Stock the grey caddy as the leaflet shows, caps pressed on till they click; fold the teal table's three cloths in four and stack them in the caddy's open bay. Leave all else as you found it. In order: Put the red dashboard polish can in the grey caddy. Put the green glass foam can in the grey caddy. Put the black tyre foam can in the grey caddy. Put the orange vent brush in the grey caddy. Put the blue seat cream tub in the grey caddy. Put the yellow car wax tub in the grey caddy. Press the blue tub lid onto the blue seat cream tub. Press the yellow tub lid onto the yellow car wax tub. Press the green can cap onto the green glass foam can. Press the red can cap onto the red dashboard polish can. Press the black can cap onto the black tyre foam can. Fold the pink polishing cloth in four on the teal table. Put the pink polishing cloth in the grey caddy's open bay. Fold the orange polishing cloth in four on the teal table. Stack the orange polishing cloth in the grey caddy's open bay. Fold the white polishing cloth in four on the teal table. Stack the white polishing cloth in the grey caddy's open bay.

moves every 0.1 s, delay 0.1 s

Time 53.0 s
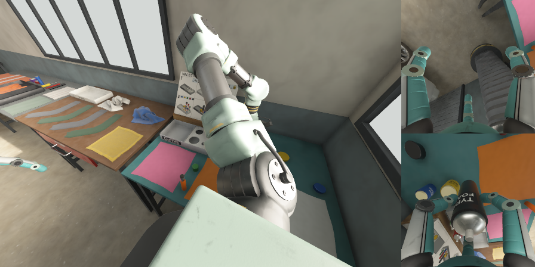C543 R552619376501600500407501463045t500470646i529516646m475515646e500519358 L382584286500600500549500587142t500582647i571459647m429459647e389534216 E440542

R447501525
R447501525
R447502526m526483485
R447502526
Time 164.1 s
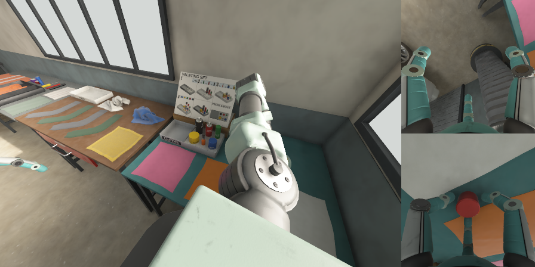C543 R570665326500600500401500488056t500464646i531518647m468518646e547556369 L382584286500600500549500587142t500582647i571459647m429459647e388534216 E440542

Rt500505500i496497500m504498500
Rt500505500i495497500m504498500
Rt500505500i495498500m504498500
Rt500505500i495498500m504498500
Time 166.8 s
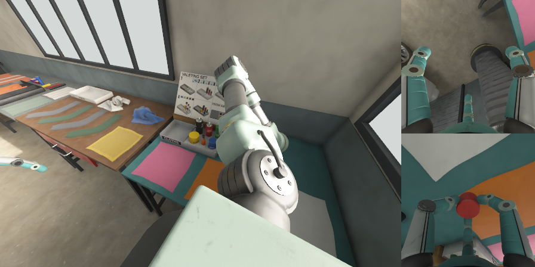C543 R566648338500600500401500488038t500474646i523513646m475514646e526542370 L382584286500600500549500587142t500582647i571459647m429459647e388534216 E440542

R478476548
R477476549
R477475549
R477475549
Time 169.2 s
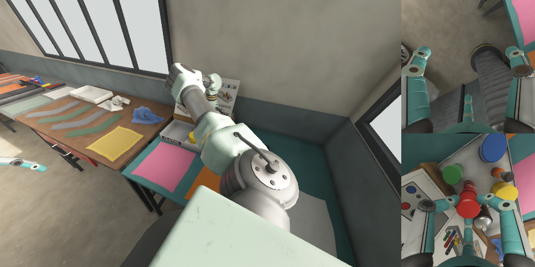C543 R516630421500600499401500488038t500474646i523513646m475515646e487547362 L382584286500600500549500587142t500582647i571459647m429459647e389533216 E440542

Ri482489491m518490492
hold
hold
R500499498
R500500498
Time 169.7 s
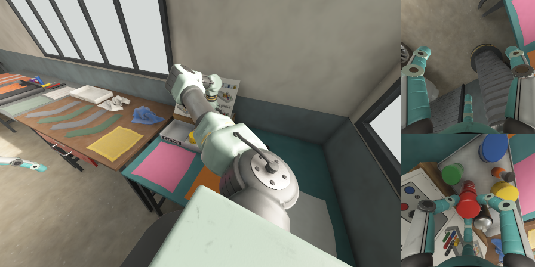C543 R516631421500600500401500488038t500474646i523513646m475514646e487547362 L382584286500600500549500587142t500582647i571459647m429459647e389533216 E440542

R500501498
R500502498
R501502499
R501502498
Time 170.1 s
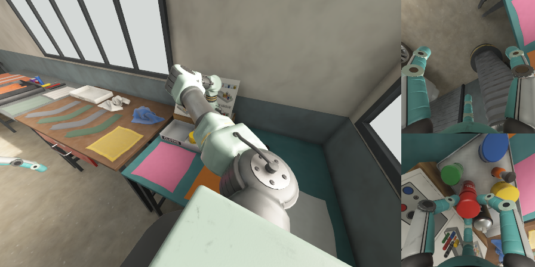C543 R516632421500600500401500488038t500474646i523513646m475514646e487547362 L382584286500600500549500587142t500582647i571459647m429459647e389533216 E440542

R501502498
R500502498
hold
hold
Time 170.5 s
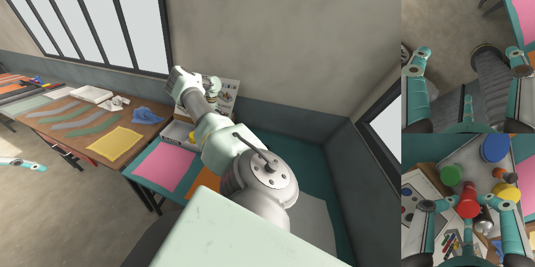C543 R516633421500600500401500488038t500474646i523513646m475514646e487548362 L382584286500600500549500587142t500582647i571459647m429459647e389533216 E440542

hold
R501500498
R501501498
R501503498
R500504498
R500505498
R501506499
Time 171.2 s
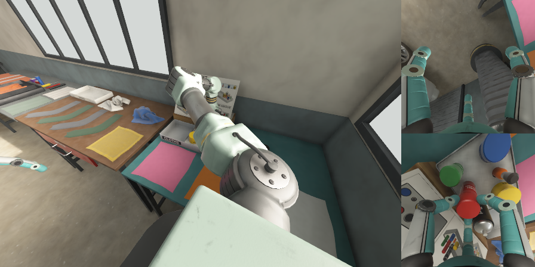C543 R516634421500600500401500488038t500474646i523513646m475514646e487549362 L382584286500600500549500587142t500582647i571459647m429459647e389534216 E440542

R501507499i483490492
R501508499
R500509498
R500510498
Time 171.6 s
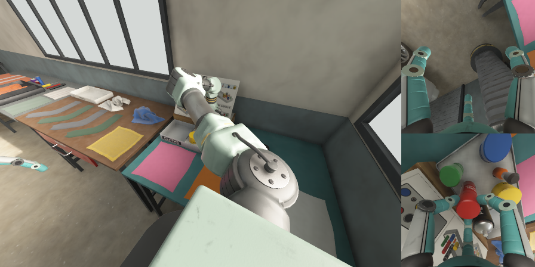C543 R516634422500600500401500488038t500474646i523513646m475514645e487550363 L382584287500600500549500587142t500582647i571459647m429459647e389534217 E440542

R500511498
R500512498e501508501
Re502507502
hold
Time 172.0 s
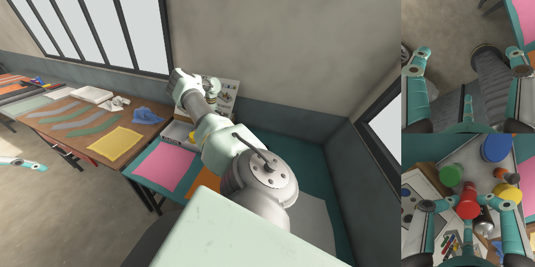C543 R516635422501600501401501488038t500474646i523513645m475514645e487550363 L382584287500600500549500587142t500582647i571459647m429459647e389534218 E440542

hold
hold
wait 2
R501509499
R501507499
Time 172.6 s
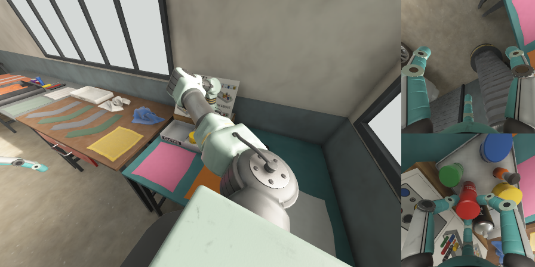C543 R516635422501600501401501488038t500473646i523513645m475514645e488550364 L382584287500600500549500587142t500582647i571459647m429459647e389534218 E440542

R501505499
R501504498
R501502498
R501500498
R501498498
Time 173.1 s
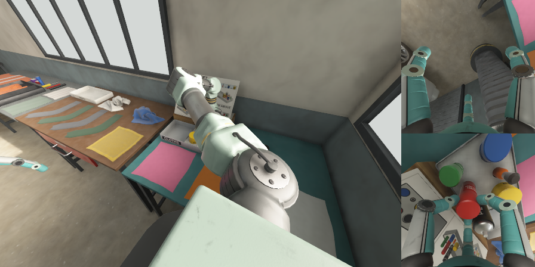C543 R516635422500600500401500488038t500473646i523513645m475514645e488549363 L382584287500600500549500587142t500582647i571459647m429459647e389534217 E440542

R501497498
R500495498t500514495i481490492m517490493
R500494498
R500494498
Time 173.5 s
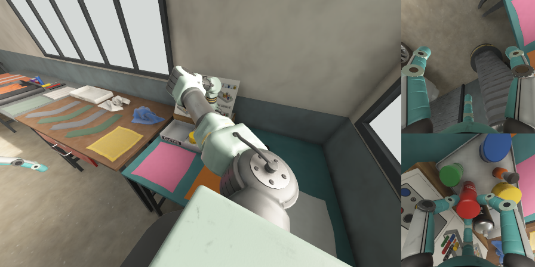C543 R516634421500600500401500488038t500473646i523513646m475514645e487549362 L382584286500600500549500587142t500582647i571459647m429459647e389534216 E440542

R501494498
hold
Ri483489491m519491492
hold
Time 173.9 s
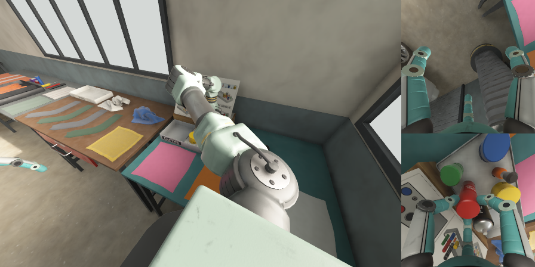C543 R516633421500600500401500488038t500473646i522513646m474513645e487548362 L382584286500600500549500587142t500582647i571459647m429459647e389534216 E440542

hold
R500499498
R500501498
R500502498
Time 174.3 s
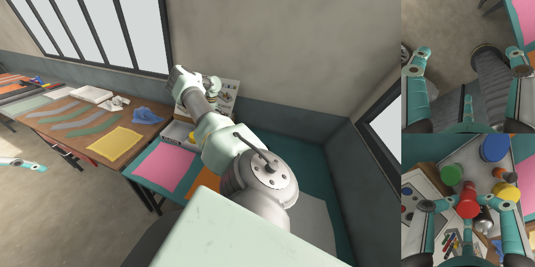C543 R516633421500600500401500488038t500473646i522513646m475514645e487548362 L382584286500600500549500587142t500582647i571459647m429459647e389534216 E440542

R500502498
R501501498
hold
hold
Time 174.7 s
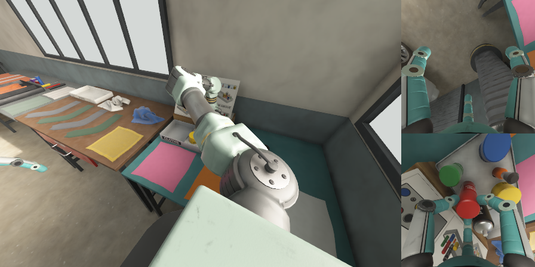C543 R516634421500600500401500488038t500473646i522513646m475514645e487549362 L382584286500600500549500587142t500582647i571459647m429459647e389534216 E440542

hold
Rt500511496i487491494m515494495
Rt500504499i495497499m505498499
Rt500499500i501500500m499500500
Rt500498500i501501500m498501500
Rt500497500i502501500m497501500
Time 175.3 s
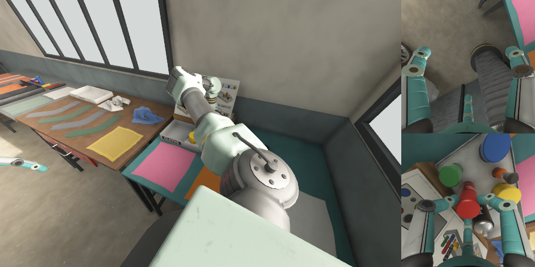C543 R516634421500600500401500488041t500472646i524514646m474514646e487549362 L382584286500600500549500587142t500582647i571459647m429459647e389534216 E440542

Rt500496500i503502500m497502500
Rt500492500i508505500m494504500
Rm496503500
hold
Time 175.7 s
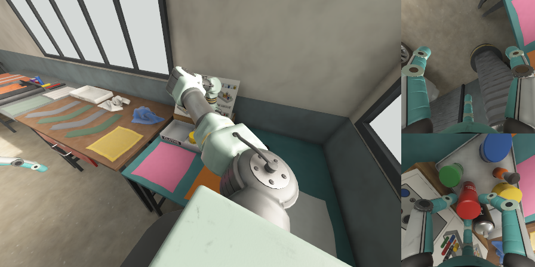C543 R516635421500600500401500488050t500467646i528516646m470516646e487549362 L382584286500600500550500587142t500582647i571459647m429459647e389534216 E440542

Rt500498500m499501500
Rm500501501
hold
hold
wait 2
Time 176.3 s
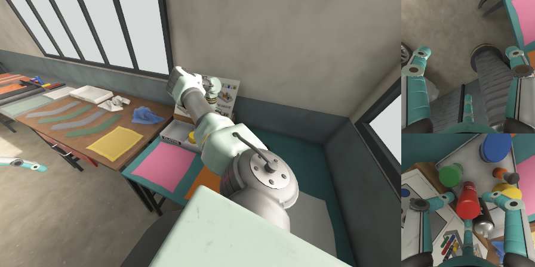C543 R516635421500600500401500488060t500462646i533519646m467519647e487549362 L382584286500600500549500587142t500582647i571459647m429459647e389534216 E440542

hold
R500487498t500496501i504502501m496502500
R502476498
R509465494t500497500i503501500
R519464489
R534473482
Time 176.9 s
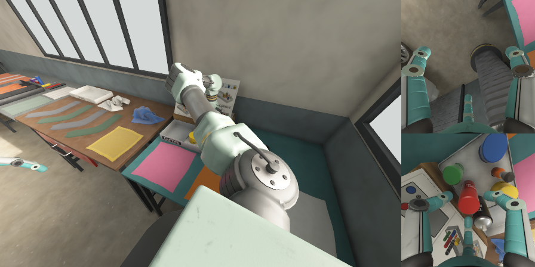C543 R517629421500600500401500488067t500459647i536521647m464521647e487545361 L382584286500600500549500587142t500582647i571459647m429459647e389534216 E440542

R546486477e517479502
R553496474
R556501472
R556502472
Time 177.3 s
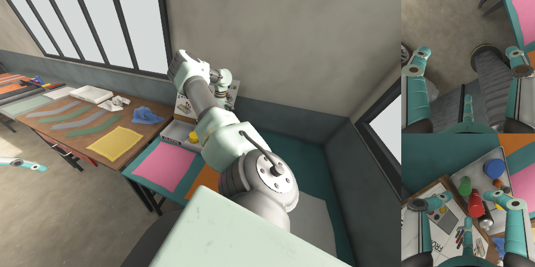C543 R529623415500600500401500488068t500458647i536521646m464521647e492537362 L382584286500600500549500587142t500582647i571459647m429459647e389534216 E440542

R556502472
R555504474500499499500
R556507476500498499500
R556513480500495500500e542503510
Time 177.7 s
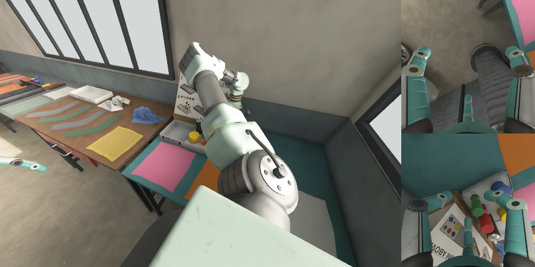C543 R547624406500600500401500488068t500458647i536521646m464521647e501533364 L382584286500600500550500587142t500582647i571459647m429459647e389534216 E440542

R557518485500493500500e546507510
R557521488500492500500e550512510
R557523490500492500500
R556523489500492500500
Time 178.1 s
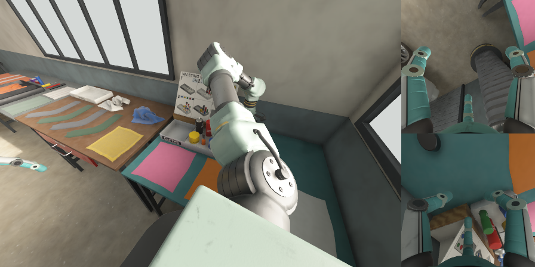C543 R565630402500600500402500482068t500458647i536521646m464521647e516535367 L382584286500600500549500587142t500582647i571459647m429459647e388534216 E440542

R556523489500492500500
R556522489501492499500
R556522490501492499500
R555522490501492500500
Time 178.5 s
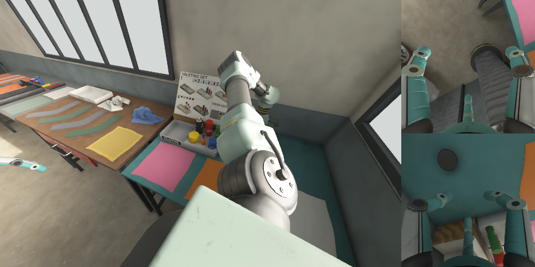C543 R583638398500600499404500473068t500458647i536521646m464521647e532541369 L382584286500600500549500587142t500582647i571459647m429459647e388534216 E440542

R552522490500492500500
R543525491500493500500
R530528494
R517527496
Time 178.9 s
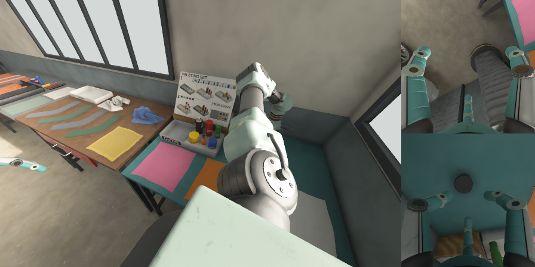C543 R600646396500600499407500464068t500458647i536521646m464521647e548549367 L382584286500600500549500587142t500582647i571459647m429459647e388534216 E440542

R508521498
R502512498
R500505498
hold
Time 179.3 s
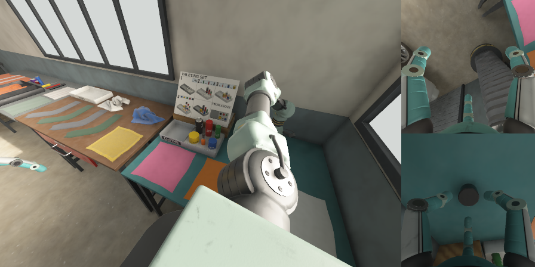C543 R604653395500600499407500463068t500458647i536521646m464521647e555554366 L381584286500600500549500587142t500582647i571459647m429459647e388534216 E440542

hold
hold
R500501499
R500505499
R500510499
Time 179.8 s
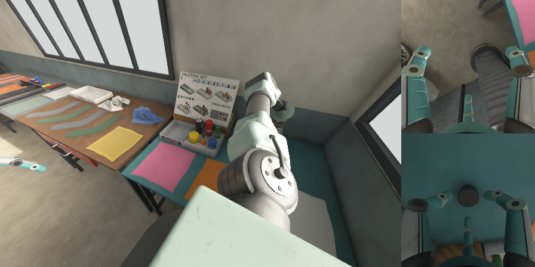C543 R604654395500600500407500463068t500458647i536521646m464521647e555555366 L382584286500600500549500587142t500582647i571459647m429459647e388534216 E440542

R500513498
R499515498
R500515498
R500514499
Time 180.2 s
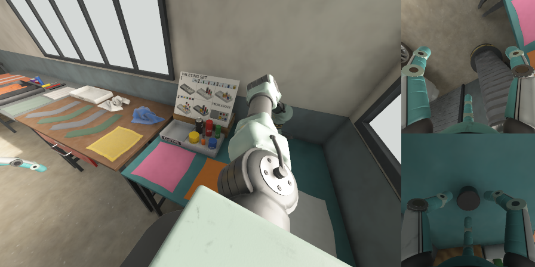C543 R604659395500600499407500463068t500458647i536521646m464521647e558557365 L382584286500600500549500587142t500582647i571459647m429459647e388534216 E440542

R500512499
R500509498
R500505498
R500502498
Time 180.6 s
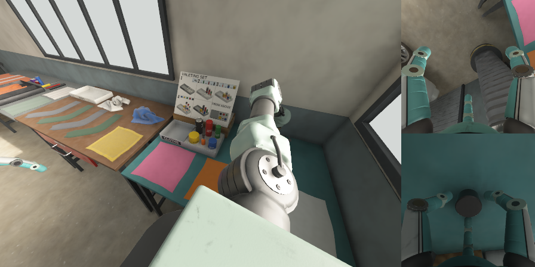C543 R604664395500600499407500463068t500458647i536521646m464521647e560559364 L382584286500600500549500587142t500582647i571459647m429459647e388534216 E440542

hold
hold
hold
Rt500504500i496498500m504498500
Rt500505500m504497500
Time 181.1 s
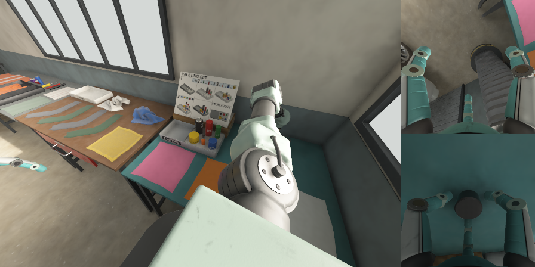C543 R604665395500600500407500463068t500458647i536521646m464521647e561560364 L382584286500600500549500587142t500582647i571459647m429459647e388534216 E440542

Rt500505500i496498500m504497500
Rt500505500i496498500m504497500
Rt500505500i496498500m505498500
Rt500505500i496498500m505498500
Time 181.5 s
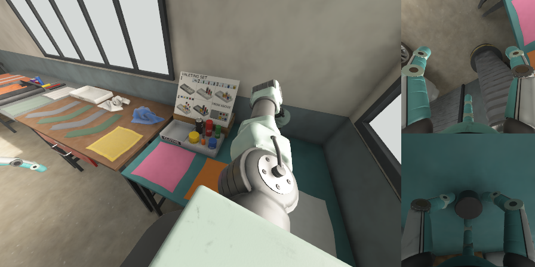C543 R604665395500600500407500463057t500464647i532518646m468518647e561560363 L382584286500600500549500587142t500582647i571459647m429459647e388534216 E440542

Rt500505500i496498500m505498500
Rt500505500i496498500m504497500
Rt500503499i496498499m504497499
Rt500508497i489493496m511493496
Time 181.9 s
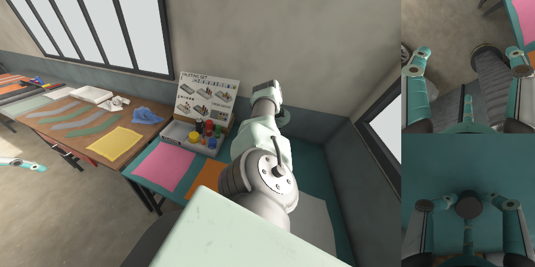C543 R604665395500600500407500463049t500469647i529517647m472517647e561560364 L382584286500600500549500587142t500582647i571459647m429459647e388534216 E440542

Rt500514495i482489493m518489492
Rt500515494i481489492m520488491
hold
Rm518489492
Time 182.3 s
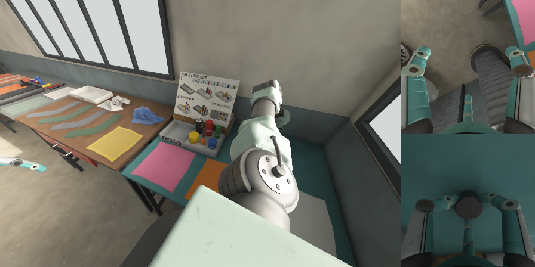C543 R604665395500600500407500463046t500470646i528516646m474516646e561560363 L382584286500600500549500587142t500582647i571459647m429459647e388534216 E440542

hold
Ri481490492
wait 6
R500488498
R499477498
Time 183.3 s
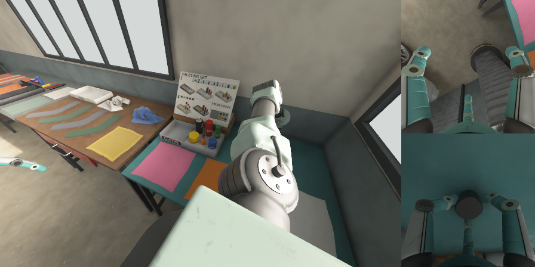C543 R604665395500600500407500463045t500470646i528516646m474516646e561560364 L382584286500600500549500587142t500582647i571459647m429459647e388534216 E440542

R495462499
R488454500
R476453503
R465458504
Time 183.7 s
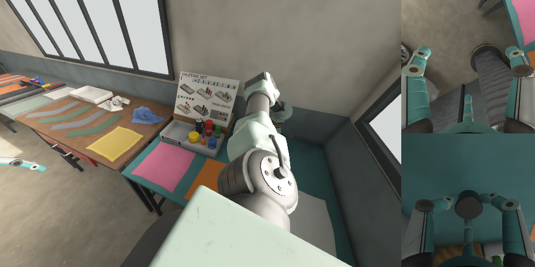C543 R602654396500600500407500463045t500470646i528516646m474516646e554555366 L381584286500600500549500587142t500582647i571459647m429459647e388534216 E440542

R457464506
R453467506
R452468506
R452468506
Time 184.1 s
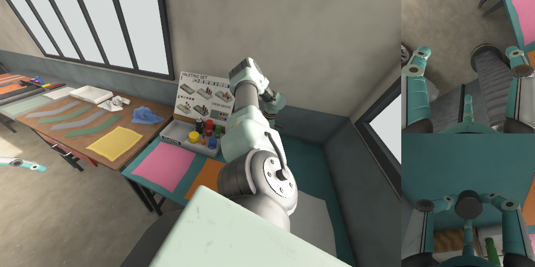C543 R589642398500600500407500463045t500470646i528516646m474516646e540545369 L382584286500600500549500587142t500582647i571459647m429459647e388534216 E440542

R452467506
R451467506e456475495
R451467506
R452468506
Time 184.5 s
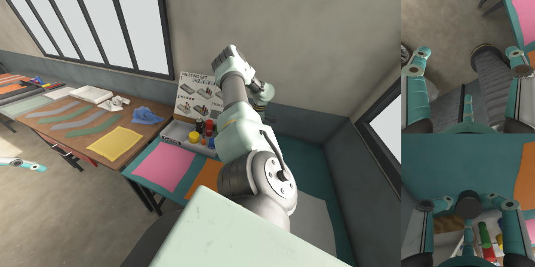C543 R573632400500600500407500463045t500470646i528516646m474516646e525536368 L382584286500600500549500587142t500582647i571459647m429459647e388534216 E440542

R452468506
R452470507
R450476510
R449484514
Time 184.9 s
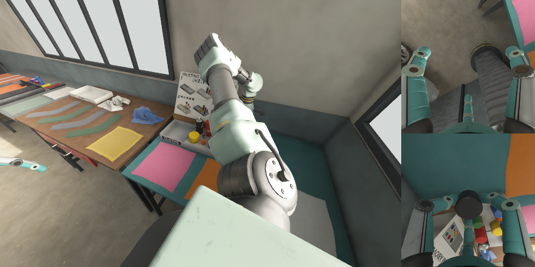C543 R557622403501600500407500463045t500470646i528516646m474516646e512529365 L382584286500600500549500587142t500582647i571459647m429459647e388534216 E440542

R448491519
R448495522
R448497523
R448498523
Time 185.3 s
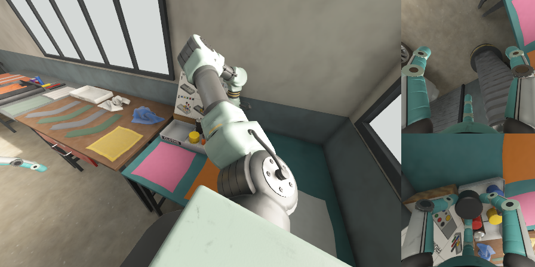C543 R540620409501600500407500463045t500470646i528516646m474516646e500529362 L382584286500600500549500587142t500582647i571459647m429459647e389534216 E440542

R448498523e476516496
R447497523e479516496
R447497523e481517496
R448497522
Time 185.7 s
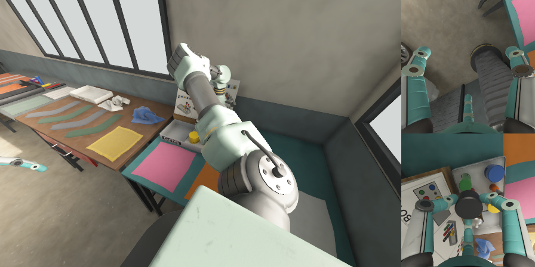C543 R523619417501600499407500463045t500470646i528516646m474516646e491534361 L382584286500600500549500587142t500582647i571459647m429459647e389534216 E440542

R448498523
R450499522
R457506518
R468512513
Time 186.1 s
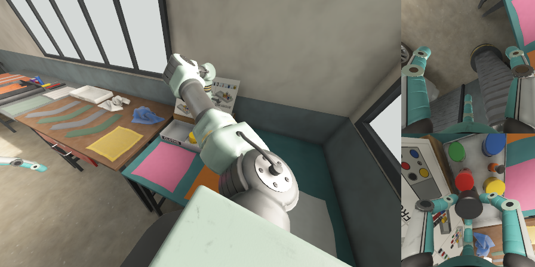C543 R506619425501600499407500463045t500470646i528516646m474516646e487540360 L382584286500600500549500587142t500582647i571459647m429459647e389534216 E440542

R481517506
R492516502
R498511499
hold
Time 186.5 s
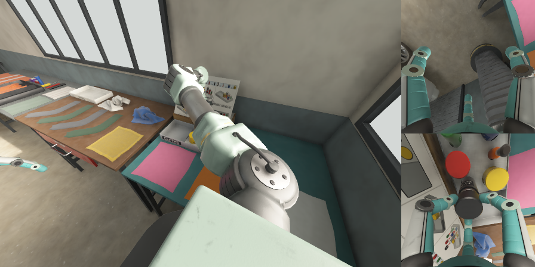C543 R500624428501600499407500463045t500470646i528516646m474516646e486547361 L382584286500600500549500587142t500582647i571459647m429459647e389534216 E440542

R501500498
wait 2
R501499498
R501500497
R501501497t500514495i480491492m518488492
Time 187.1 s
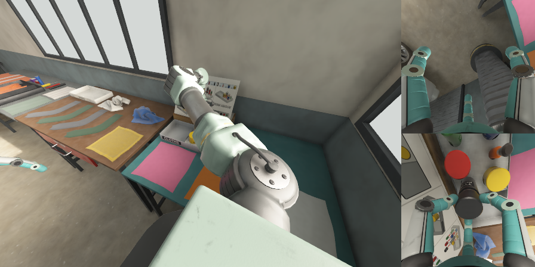C543 R500626428500600499407500463045t500470646i528516646m474516646e486548361 L382584286500600500549500587142t500582647i571459647m429459647e389534216 E440542

R501502497
R501502497
R501502498
R501502498
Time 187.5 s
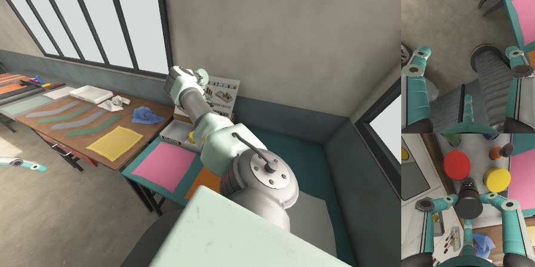C543 R500627428500600499407500463045t500470646i527516646m473515646e486549361 L382584286500600500549500587142t500582647i571459647m429459647e389534216 E440542

R501502498
hold
hold
hold
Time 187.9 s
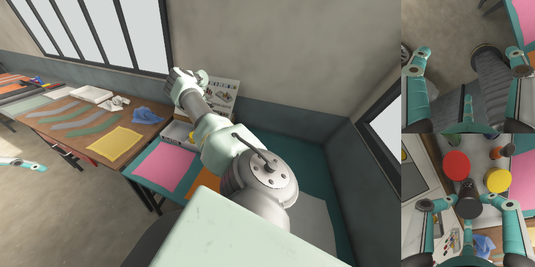C543 R500628428500600499407500463045t500471646i527516646m473515646e486549361 L382584286500600500549500587142t500582647i571459647m429459647e389534216 E440542

hold
R500500498
R500501498i481489492m519489492
R500502498
R501503498
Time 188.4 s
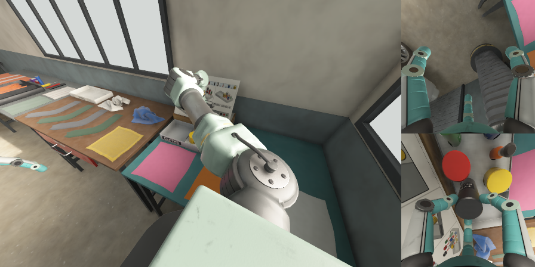C543 R500629428500600500407500463045t500470646i527516646m473515646e486550361 L382584286500600500549500587142t500582647i571459647m429459647e389534216 E440542

R501505498
R501506498
R501507498
R501508498
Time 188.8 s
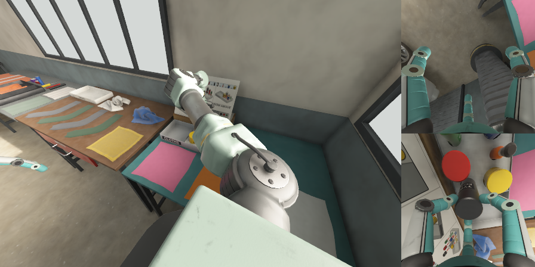C543 R500629428500600500407500463045t500470646i527516646m473515646e486550362 L382584286500600500549500587142t500582647i571459647m429459647e389534217 E440542

R501510499
R501511499
R501512499i482490493
R501513499
